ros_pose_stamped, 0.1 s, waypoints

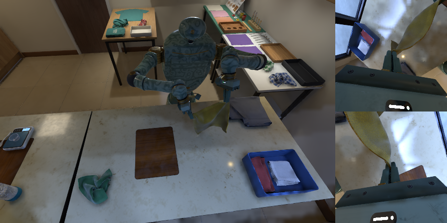R 583 -54 250, 28 39 -88, 96 -15 24, 3. L 573 127 370, 39 9 -92, -84 -37 -39, 2. Base. Camera 1098 -237 981, -61 5 -79, 8 100 -1
right_pose: {position: {x: 0.5830, y: -0.0545, z: 0.2501}, orientation: {x: -0.719, y: -0.650, z: -0.241, w: 0.052}}
right_gripper: {position: 0.0027}
left_pose: {position: {x: 0.5727, y: 0.1270, z: 0.3697}, orientation: {x: -0.817, y: 0.540, z: -0.140, w: 0.145}}
left_gripper: {position: 0.0023}
base: {forward: 0.0000, left: 0.0000, turn_left: 0.000}

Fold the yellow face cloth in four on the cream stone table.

right_pose: {position: {x: 0.5830, y: -0.0545, z: 0.2801}, orientation: {x: -0.713, y: -0.673, z: -0.192, w: -0.024}}
right_gripper: {position: 0.0001}
left_pose: {position: {x: 0.5794, y: 0.1465, z: 0.3597}, orientation: {x: -0.773, y: 0.607, z: -0.128, w: 0.132}}
left_gripper: {position: 0.0010}
